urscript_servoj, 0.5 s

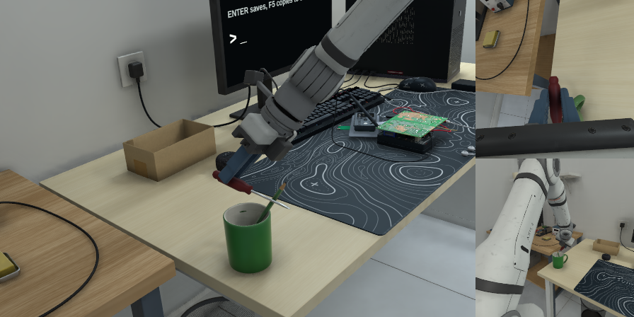R joints -61 36 102 -99 -14 -64, 337 620 148, 9 66 -75, 77 -52 -36, 17. Torso joints 443. Camera -456 600 528, 91 1 -40, -3 -100 -8
servoj([-1.0730, 0.6239, 1.7881, -1.7228, -0.2403, -1.1129])
rq_move(215)
set_torso([0.443])

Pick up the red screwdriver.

servoj([-1.0561, 0.6567, 1.7060, -1.9044, -0.3843, -1.3043])
rq_move(254)
